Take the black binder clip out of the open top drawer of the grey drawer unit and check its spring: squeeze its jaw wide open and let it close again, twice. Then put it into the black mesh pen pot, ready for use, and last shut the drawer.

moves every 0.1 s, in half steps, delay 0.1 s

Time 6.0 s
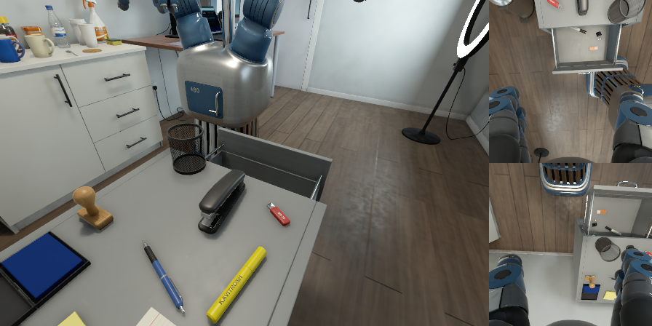C536 R438502403500600500588500452115t500428616i515570617m485570617e419434476 L529495373500600500412500548115t500572616i515429617m485429617e533428450

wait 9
R498500502 L498502502i500501500m500501500
R487500511 L490516503498500500500t500495500i500506500m500506500
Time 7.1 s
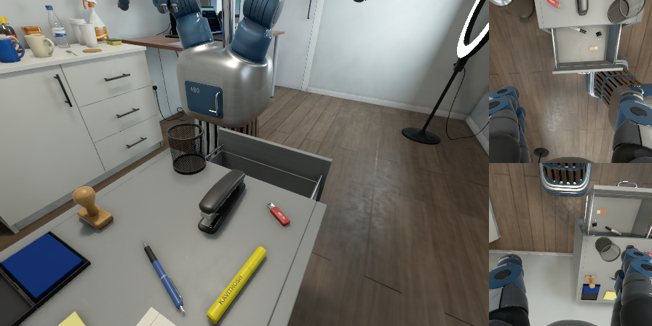C536 R438503403500600500588500452115t500428616i515570617m485570617e419434476 L529495373500600500412500548115t500572616i515429617m485429617e533428450

R472498525 L480534506496500500500t500488500i500512500m500512500
R454498541 L467556511494498501500t500488500i500511500m500511500
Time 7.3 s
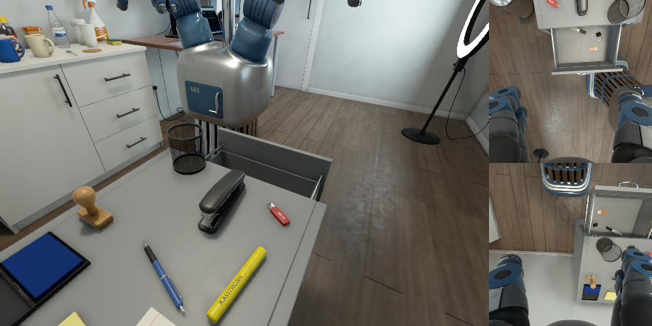C536 R436503404500600500588500452115t500428616i515570617m485570617e418434477 L528498374500600499412500548113t500569616i515433618m485433618e533428450

R439498554 L455574514492498501500t500490499i500511499m500511499
R426498564 L447588515490498501500t500490499i500511499m500511499
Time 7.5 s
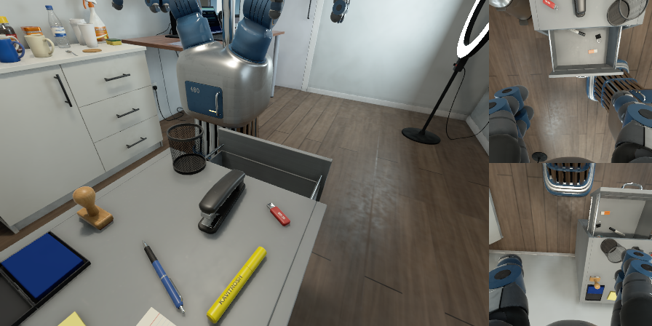C536 R431502409500600500588500452115t500428616i515570617m485570617e416432482 L524505375500600497412501547097t500561616i515441618m485441618e533427450

R422500566 L445594515488498501500t500489500i500511500m500511500
R426500564 L443598518488498501500t500488498i500512497m500512497
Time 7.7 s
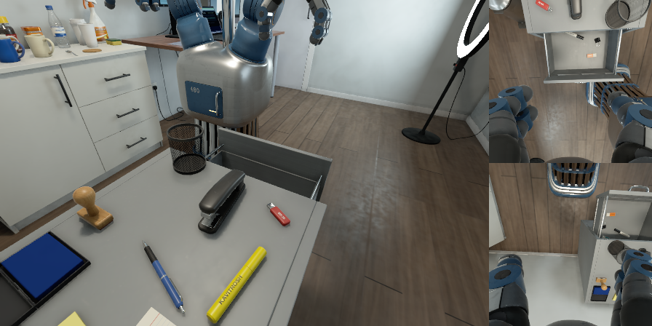C536 R422502416500600500588500452115t500428616i515570617m485570617e412430489 L518515377500600493412503547085t500555616i515447617m485447617e532427449

R435498557 L443598518490500501500t500488496i500512495m500512495
R452498543 L443598518490500501500t500488494i500513493m500513493
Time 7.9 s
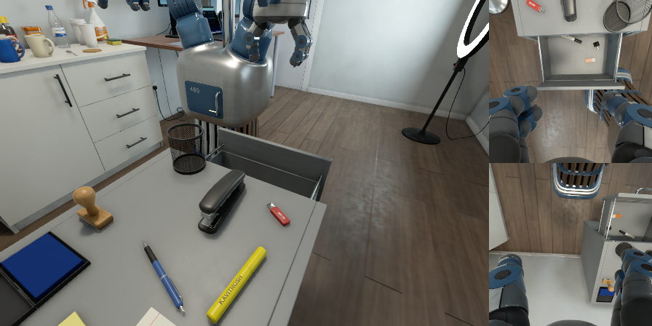C536 R414502423500600500588500452115t500428616i515570617m485570617e409428496 L511526379500599489411505546071t500548615i515454616m485454616e530428447

R469500527 L443598516488498501500t500488493i500512494m500512494
R483500514 L445598515488498501500t500498500i500502500m500502500
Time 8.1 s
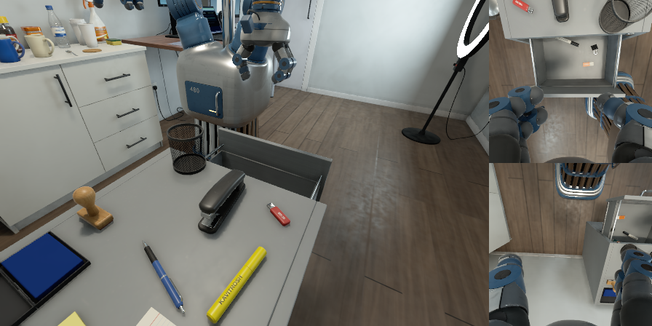C536 R409502427500600500588500452115t500428616i515570617m485570617e407427501 L505537380499599485411506545057t500541612i515462612m485462612e527429442

L445598515490498501500t500492497i500506498m500506498
L447600515490498501500t500497498i500504499m500503499
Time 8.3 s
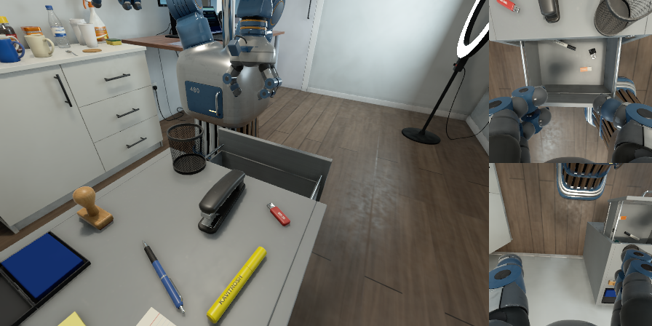C536 R408502428500600500588500452115t500428616i515570617m485570617e407426503 L499548382499598481411508544051t500538611i515464611m485464611e521432436

L453602515490498501500i500503498m500503498
L461604512492500501500t500498499i500501499m500502499
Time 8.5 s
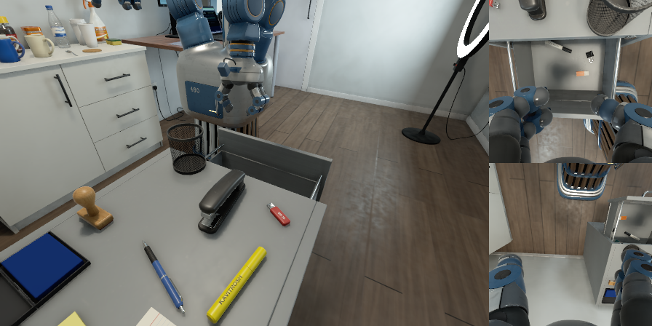C536 R408502428500600500588500452115t500428616i515570617m485570617e407426503 L493559384499598478410509543045t500535609i515468610m485467610e510436430

L467606509492500501500
L477610506
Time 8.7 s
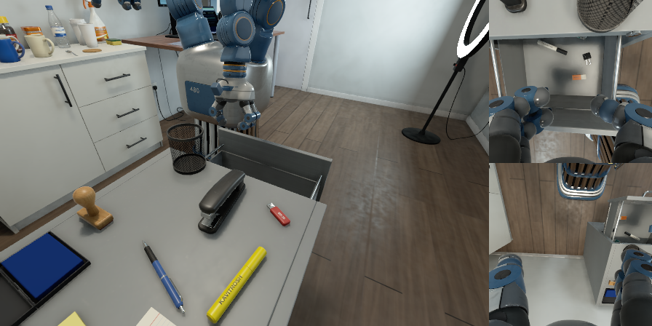C536 R408502428500600500588500452115t500428616i515570617m485570617e407427503 L489571385499597476410510543043t500534608i515468609m485468609e494443424

L484612504496500500500
L492614503496500500500e418618468
